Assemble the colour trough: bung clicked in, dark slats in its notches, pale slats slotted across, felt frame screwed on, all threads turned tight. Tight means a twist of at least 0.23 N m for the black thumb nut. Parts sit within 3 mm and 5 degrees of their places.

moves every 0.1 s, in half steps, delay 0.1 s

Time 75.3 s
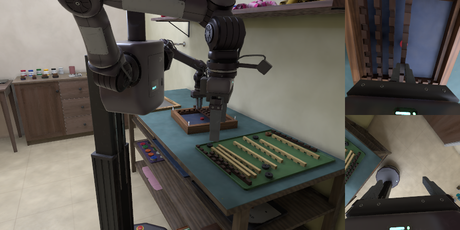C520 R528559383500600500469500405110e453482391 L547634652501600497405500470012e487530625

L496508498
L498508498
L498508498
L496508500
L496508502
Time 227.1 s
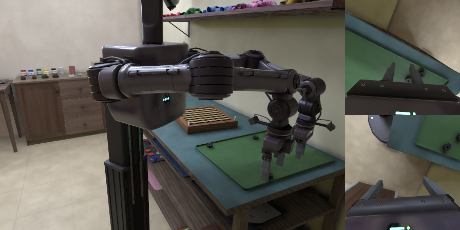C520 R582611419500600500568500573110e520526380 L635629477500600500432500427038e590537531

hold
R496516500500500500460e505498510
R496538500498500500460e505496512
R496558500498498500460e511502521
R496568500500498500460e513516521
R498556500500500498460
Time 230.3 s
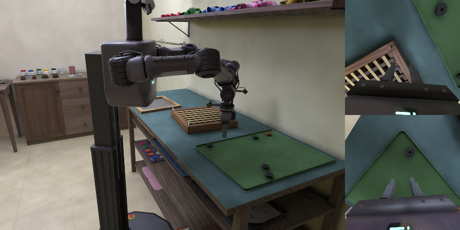C520 R565629535500600500524500597039e529530474 L585629612500600501475501403038e521537636

B472548560
B471548560
B472546559
B475542554
L498496494 B479537547
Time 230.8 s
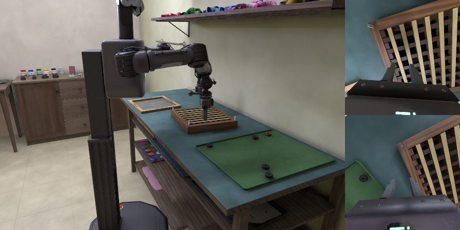C520 R546629591500600500502500600039e526530521 L548629670500600500498500400038e482537677

B483530537
B488521527
B495510514
B499505506
B500509509
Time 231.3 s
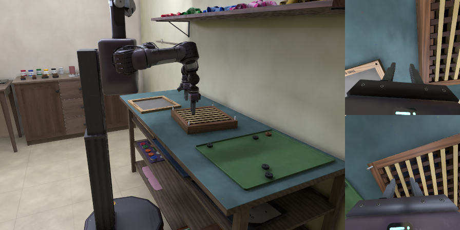C520 R533629615501600499491501600039e520530546 L526629694500600500508500400038e457537696

B499519519
B497529529
B496537538
B495544545
B494548549
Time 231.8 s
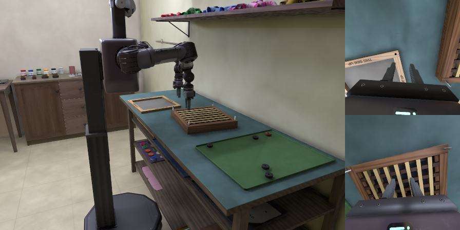C520 R524629639500600500481500598039e517530567 L509629717500600500519500402038e441537710

B493550550
B494549551
B494548550
B495545547
B495540542
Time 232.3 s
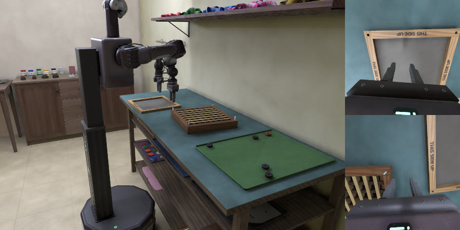C520 R498629683500600500462500593039e506530610 L468629756500600500537500407038e403537737

B496533535
B497525526
B499516517
B500507507
hold
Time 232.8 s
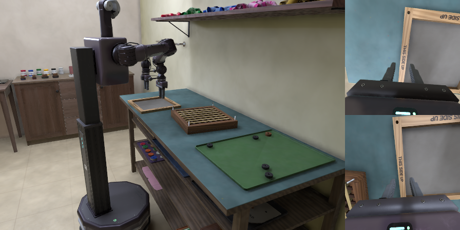C520 R480629704501600500453501588039e494530636 L442629774500600500547500412038e378537749

hold
hold
hold
hold
hold
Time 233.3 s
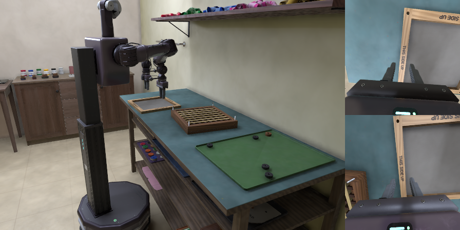C520 R481629704500600500453500588039e494530636 L443629774500600500547500411038e377537749

hold
hold
R500498496
L498498498
hold
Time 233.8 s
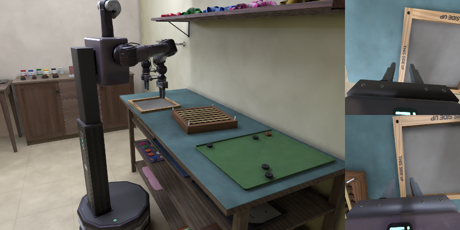C520 R480629704500600500453500588039e494530636 L443629774500600500547500411038e377537749

hold
hold
hold
hold
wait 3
R498520494 L498518494
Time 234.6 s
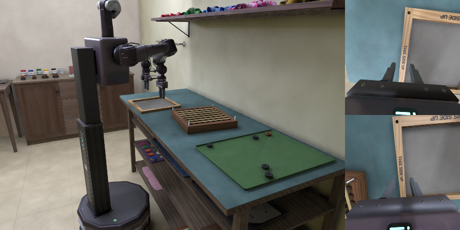C520 R480629704500600500453500588039e494530637 L443629774500600500547500411038e377537749

R497544490 L497542490
R495568488500502500500 L495566488
R495582488500504500500 L495578490500502500500
R495572490 L497568492
R497552492 L498548494
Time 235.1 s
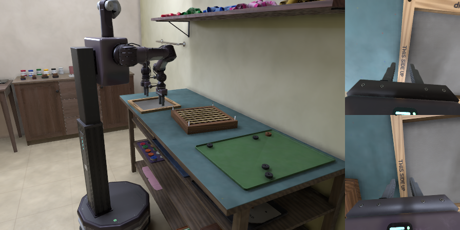C520 R479643702500600499454501589039e493539638 L442643772499600500546500411038e379543749

R498532494502500500500 L498530494
R500520494 L498520496
R500510496 L500508496
R498502498
hold
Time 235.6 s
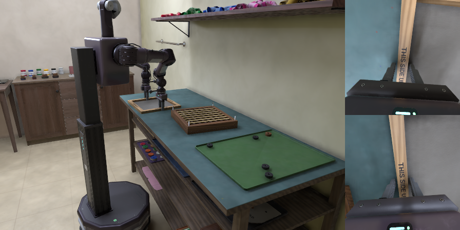C520 R479652702500600500454500589039e491544638 L442652772500600500546500411038e381547748

R500496498500500500461 L498498498500500498462
hold
hold
hold
hold
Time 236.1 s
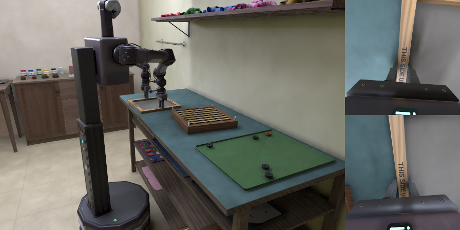C520 R479652702500600500454500589026e491544639 L442652772500600500546499411026e380547748

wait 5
L500496496
hold
hold
R498478496 L498474496
R498456496 L498452496
R498434496 L498432496e498470506
R500422494 L500420496500500500500
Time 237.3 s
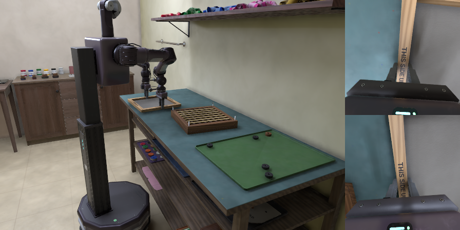C520 R479648702500600500454500589026e493542637 L442647772500600500546500411026e379545749

R512420495 L510416495
R528430496500498500500e507454490 L523426491500498500500e520470501
R560452498500492500500 L543448487500492500500
R586474500500488502500 L555472482500488502500e563472494
R596490500500486502500 L562488478500486500500e571480489
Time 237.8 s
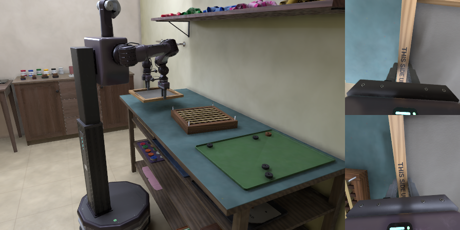C520 R486629702500600501452499588026e497529633 L447628771500600500548500412026e380536749

R594496502500486500500 L561492480502486500500e565488488
R574498499500490498500 L549496483500490498500e555490488
R548496497500494498500 L533496488500496498500e547492487
R520496495 L515496493e529502492
L502496494500500500500
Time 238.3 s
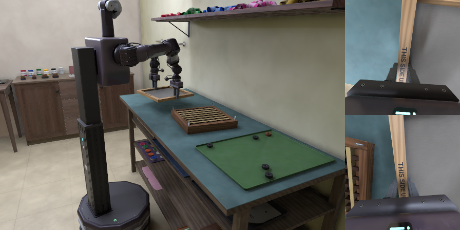C520 R509628703499600501442499581026e497529633 L462627767499600500558500418026e395532746

R498500496
hold
hold
R500498494 B500499499
B501492494
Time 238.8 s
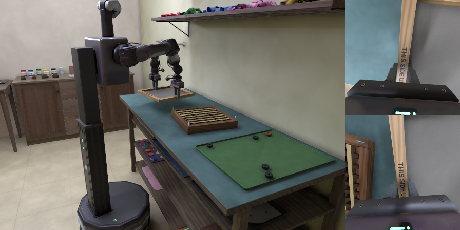C520 R509628703499600501442499581026e497529633 L463627766500600500558501419026e396532746

B502480483
B503466470
B503454459
B504445453
B504441450
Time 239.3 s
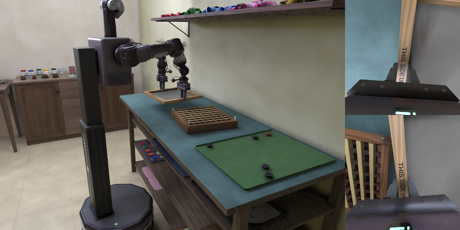C520 R524628683499600500449499586026e507529613 L483627750500600500551500414026e416532735

B504441449
B503446452
B503453458
B503463468
R496498502498502498500 B502476479
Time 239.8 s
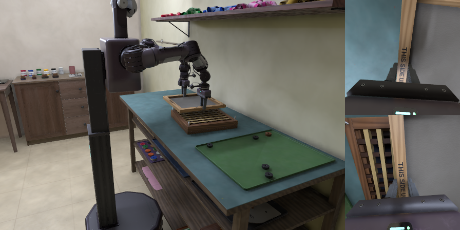C520 R553628631499600501465499594026e522529568 L525627705499600501534501406026e455532705

R496498504 B501490491
hold
hold
L496498500 B500499499
hold
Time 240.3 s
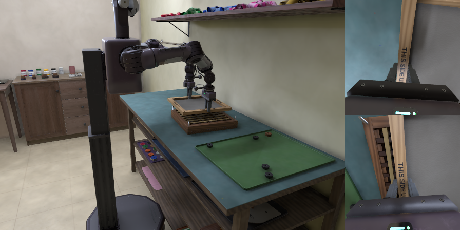C520 R557628622500600500469499595026e524529559 L532627697500600500531500405026e462532698

hold
hold
L496496500
hold
hold
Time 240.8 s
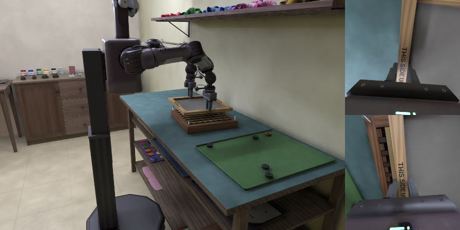C520 R558628619499600501470499595026e525529558 L534627694500600501530501405026e463532697

hold
hold
hold
R503498478 L503496478
R509498462 L509498462
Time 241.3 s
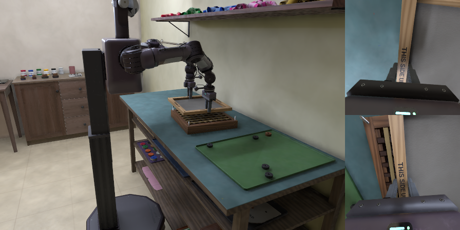C520 R558628620499600501470499595026e525529558 L533627695500600500530501405026e463532697

R511498451 L511498453
R514496447 L514496447
R514496445 L514496445
R513498449 L513498449498500498500
R511502455 L511502455
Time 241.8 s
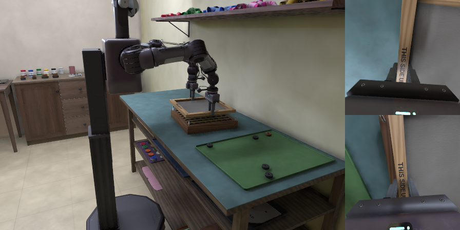C520 R562628608500600501470499595026e528527547 L537627683499600500530501405026e468533693

R506504464 L508506464
R503508478 L503508478
R501510490 L501510490
R498508496
hold
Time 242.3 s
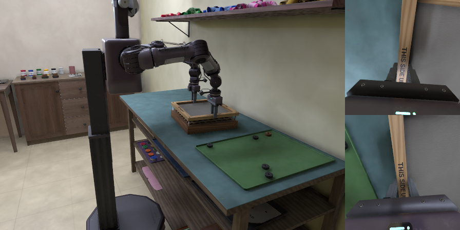C520 R564630600500600500470500595026e530527541 L539630675500600500531500405026e471535691

hold
hold
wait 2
R496496498 L496496498
hold
hold
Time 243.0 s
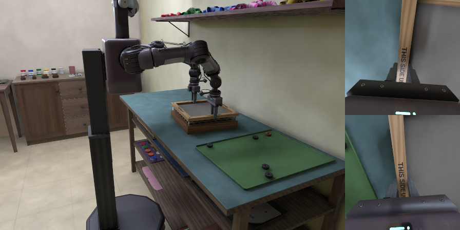C520 R564630601500600500470500595026e530527541 L539630676500600500531500405026e471535691

hold
R498500498 L496498498
R496502498 L496500500
R496504498 L496502498498502498500
R498506498 L498504498
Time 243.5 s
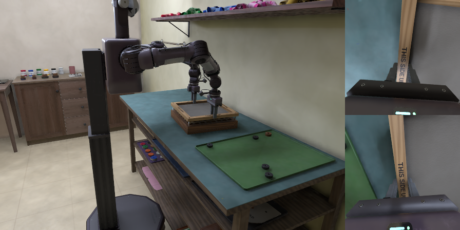C520 R564631601500600500470500595026e530528542 L539630676500600500531500405026e471535691

R498506498 L498506498
R498508498 L498508498
R498508496 L496508498
R496510496e497508508 L496508496e511500491
R496510496 L496506498e511500491
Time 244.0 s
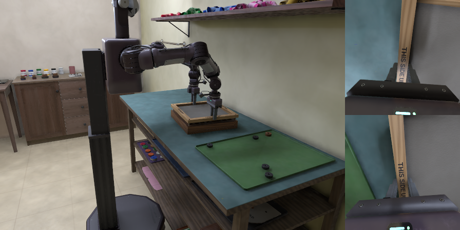C520 R564634601500600500469500595026e530529542 L539633676500600500531499405026e471537691

R498508498e499512512 L498506498
R498508496 L498508498
R496512496 L496510498
R500506498 L500504498
R498508496 L498508496
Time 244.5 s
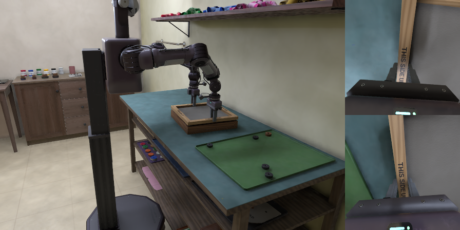C520 R564637601500600500470500595026e530531543 L539636676500600500530500405026e471538690

R496510496 L496508496
R496508498 L496506498
R498504498 L498502498
hold
hold
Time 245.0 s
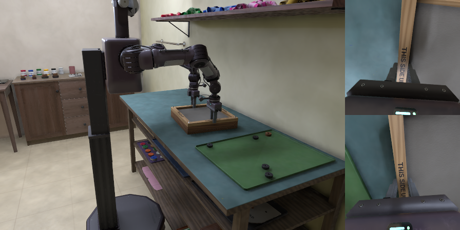C520 R564639601500600500470500595026e530532544 L539638676500600500530499405026e472539690

R498500496500500500514 L498498498502500500514
hold
hold
hold
hold
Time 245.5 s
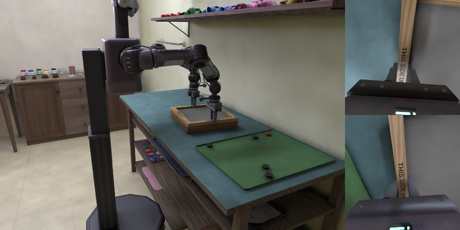C520 R564639601500600500470500595035e530532544 L539639676500600500530500405029e472539690

hold
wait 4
R498496498 L498496496
R498486498 L496482496
R496472498 L494464496
R496460498 L480448493500506500500e489470511
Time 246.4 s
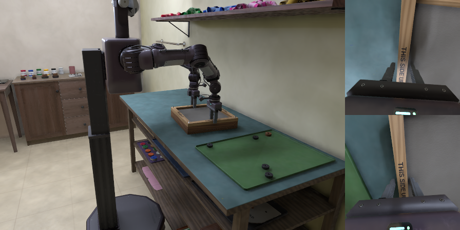C520 R564639601500600500470500595040e530532544 L539638676500600500530500405040e472539690

R496454496 L463444487500512500500e477466518
R496458496 L443462480500522500500e466478526
R498468498 L429486475500530500500e460490529
R498484498 L424498475500532500500e458494527
L424500475500532502500
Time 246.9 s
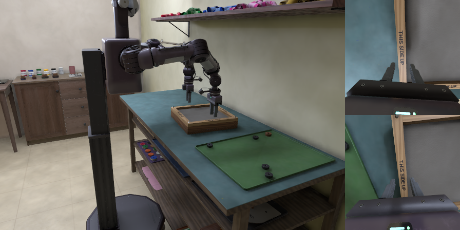C520 R564628601500600500470500595040e529526541 L528627672501600500515500401040e462532697

L428498473500530502500
L432498473500528500500
L443500478500520500500
L461498485500510502500
L480498493
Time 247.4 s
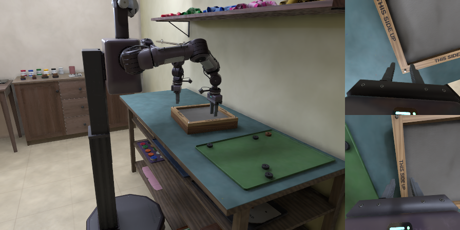C520 R564627601500600500470500595040e529526541 L509627666501600500488500401040e451532703

hold
hold
hold
R493498480502496500503
R489498457502488500500
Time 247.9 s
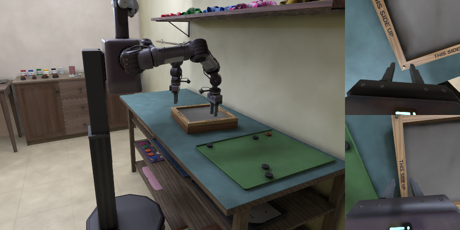C520 R564627601500600500470500595040e529526541 L507627665500600500487500401040e450532704

R486500433500468500500
R482500417500448500500
R480500410500436500500e499486428
R480500410500432500500e495496422
R480502412500430500500e491504419
